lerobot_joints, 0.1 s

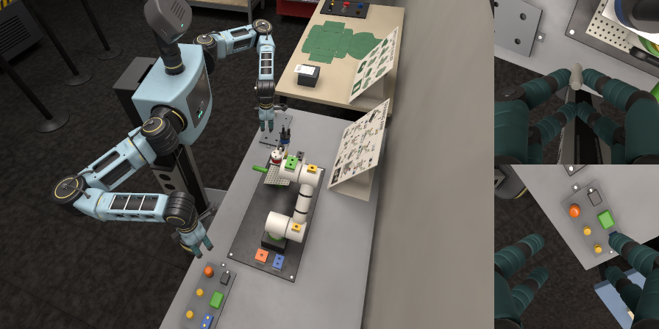R joints 98 131 -94 137 -92 95 -134, 220 -460 1075, 0 0 -100, 76 -64 0, 58, tips 18 -37 131, 19 37 131, -19 37 131, -19 -37 131. L joints 84 52 -103 132 -105 80 5, 332 146 983, 0 0 -100, 24 -97 0, 7, tips 19 11 131, 19 -12 131, -19 -5 130, -19 6 130. Torso joints 804. Base. Camera 486 -736 1896, -17 58 -80, 98 21 -6
{"right_j1.pos": 97.7, "right_j2.pos": 131.0, "right_j3.pos": -93.7, "right_j4.pos": 136.6, "right_j5.pos": -91.8, "right_j6.pos": 94.9, "right_j7.pos": -134.2, "right_grip.pos": 52, "right_thumb_x.pos": 18.5, "right_thumb_y.pos": -37.2, "right_thumb_z.pos": 130.7, "right_index_x.pos": 18.6, "right_index_y.pos": 37.0, "right_index_z.pos": 130.6, "right_middle_x.pos": -18.6, "right_middle_y.pos": 37.3, "right_middle_z.pos": 130.5, "right_ring_x.pos": -18.6, "right_ring_y.pos": -37.1, "right_ring_z.pos": 130.6, "left_j1.pos": 83.9, "left_j2.pos": 52.4, "left_j3.pos": -102.8, "left_j4.pos": 131.8, "left_j5.pos": -105.1, "left_j6.pos": 79.6, "left_j7.pos": 5.3, "left_grip.pos": 6, "left_thumb_x.pos": 18.8, "left_thumb_y.pos": 11.3, "left_thumb_z.pos": 130.5, "left_index_x.pos": 18.6, "left_index_y.pos": -11.8, "left_index_z.pos": 130.7, "left_middle_x.pos": -18.6, "left_middle_y.pos": -5.1, "left_middle_z.pos": 130.3, "left_ring_x.pos": -18.6, "left_ring_y.pos": 6.3, "left_ring_z.pos": 130.3, "t1.pos": 804.2, "forward.pos": 0.0, "left.pos": 0.0, "turn_left.pos": 0.0}

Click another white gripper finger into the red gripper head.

{"right_j1.pos": 97.6, "right_j2.pos": 131.0, "right_j3.pos": -94.1, "right_j4.pos": 136.5, "right_j5.pos": -92.1, "right_j6.pos": 94.5, "right_j7.pos": -134.3, "right_grip.pos": 52, "right_thumb_x.pos": 18.5, "right_thumb_y.pos": -37.7, "right_thumb_z.pos": 130.7, "right_index_x.pos": 18.6, "right_index_y.pos": 37.1, "right_index_z.pos": 130.6, "right_middle_x.pos": -18.6, "right_middle_y.pos": 38.2, "right_middle_z.pos": 130.6, "right_ring_x.pos": -18.6, "right_ring_y.pos": -37.7, "right_ring_z.pos": 130.6, "left_j1.pos": 86.7, "left_j2.pos": 39.9, "left_j3.pos": -97.9, "left_j4.pos": 127.1, "left_j5.pos": -98.5, "left_j6.pos": 83.3, "left_j7.pos": 10.3, "left_grip.pos": 0, "left_thumb_x.pos": 18.8, "left_thumb_y.pos": 2.9, "left_thumb_z.pos": 127.2, "left_index_x.pos": 18.6, "left_index_y.pos": 0.8, "left_index_z.pos": 124.9, "left_middle_x.pos": -18.6, "left_middle_y.pos": 6.5, "left_middle_z.pos": 124.4, "left_ring_x.pos": -18.6, "left_ring_y.pos": -4.8, "left_ring_z.pos": 124.4, "t1.pos": 806.2, "forward.pos": 0.0, "left.pos": 0.0, "turn_left.pos": 0.0}
